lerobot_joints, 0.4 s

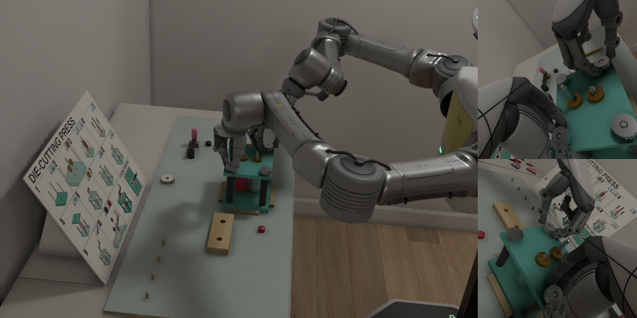R joints 80 53 -69 129 59 -75 69, 579 -43 139, 0 -1 -100, 88 47 -1, 25, tips 15 31 135, 27 72 136, 6 72 136, -11 44 68. L joints 84 55 -70 103 98 -56 -3, 666 76 139, -1 2 -100, -38 93 2, 25, tips 15 -31 134, 26 -71 135, 7 -72 135, -11 -44 68. Torso joints 587. Base. Camera 561 1414 958, 6 -86 -51, -99 -10 5
{"right_j1.pos": 80.2, "right_j2.pos": 53.2, "right_j3.pos": -68.9, "right_j4.pos": 129.5, "right_j5.pos": 58.5, "right_j6.pos": -75.2, "right_j7.pos": 69.0, "right_grip.pos": 24, "right_thumb_x.pos": 15.3, "right_thumb_y.pos": 31.0, "right_thumb_z.pos": 134.5, "right_index_x.pos": 26.8, "right_index_y.pos": 72.0, "right_index_z.pos": 135.9, "right_middle_x.pos": 6.2, "right_middle_y.pos": 71.6, "right_middle_z.pos": 135.8, "right_ring_x.pos": -10.7, "right_ring_y.pos": 43.8, "right_ring_z.pos": 68.4, "left_j1.pos": 84.5, "left_j2.pos": 54.6, "left_j3.pos": -70.0, "left_j4.pos": 102.8, "left_j5.pos": 98.0, "left_j6.pos": -55.5, "left_j7.pos": -2.5, "left_grip.pos": 24, "left_thumb_x.pos": 15.3, "left_thumb_y.pos": -30.6, "left_thumb_z.pos": 133.6, "left_index_x.pos": 25.8, "left_index_y.pos": -71.3, "left_index_z.pos": 135.2, "left_middle_x.pos": 6.7, "left_middle_y.pos": -72.1, "left_middle_z.pos": 134.8, "left_ring_x.pos": -10.7, "left_ring_y.pos": -43.5, "left_ring_z.pos": 68.0, "t1.pos": 587.1, "forward.pos": 0.0, "left.pos": 0.0, "turn_left.pos": 0.0}

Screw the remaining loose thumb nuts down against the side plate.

{"right_j1.pos": 80.7, "right_j2.pos": 56.5, "right_j3.pos": -65.1, "right_j4.pos": 117.9, "right_j5.pos": 93.9, "right_j6.pos": -56.5, "right_j7.pos": 4.0, "right_grip.pos": 28, "right_thumb_x.pos": 15.1, "right_thumb_y.pos": 29.7, "right_thumb_z.pos": 134.5, "right_index_x.pos": 25.7, "right_index_y.pos": 73.2, "right_index_z.pos": 135.8, "right_middle_x.pos": 6.2, "right_middle_y.pos": 74.3, "right_middle_z.pos": 135.3, "right_ring_x.pos": -10.7, "right_ring_y.pos": 43.9, "right_ring_z.pos": 70.4, "left_j1.pos": 85.3, "left_j2.pos": 53.9, "left_j3.pos": -75.4, "left_j4.pos": 115.3, "left_j5.pos": 62.0, "left_j6.pos": -67.6, "left_j7.pos": 65.2, "left_grip.pos": 26, "left_thumb_x.pos": 15.4, "left_thumb_y.pos": -30.1, "left_thumb_z.pos": 133.6, "left_index_x.pos": 25.6, "left_index_y.pos": -72.8, "left_index_z.pos": 135.2, "left_middle_x.pos": 6.7, "left_middle_y.pos": -72.0, "left_middle_z.pos": 134.8, "left_ring_x.pos": -10.7, "left_ring_y.pos": -43.5, "left_ring_z.pos": 69.6, "t1.pos": 586.0, "forward.pos": 0.0, "left.pos": 0.0, "turn_left.pos": 0.0}
